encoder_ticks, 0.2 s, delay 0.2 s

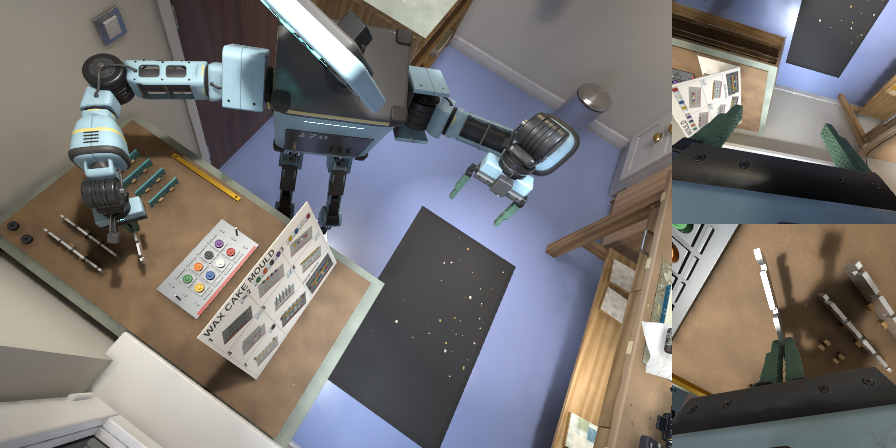R joints 59 89 -45 103 -92 83 -10, 387 -538 938, 1 0 -100, 40 -92 0, 6. L joints 126 62 -54 109 -72 115 -156, 403 325 1279, 29 -17 -94, 51 86 0, 110. Torso joints 454. Base. Camera 783 -131 1974, -40 16 -90, -1 98 18
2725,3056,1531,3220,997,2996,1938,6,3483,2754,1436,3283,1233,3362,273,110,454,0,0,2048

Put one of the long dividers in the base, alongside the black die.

2799,2985,1485,3271,953,3046,2239,0,3479,2755,1435,3285,1233,3359,272,110,455,0,0,2048
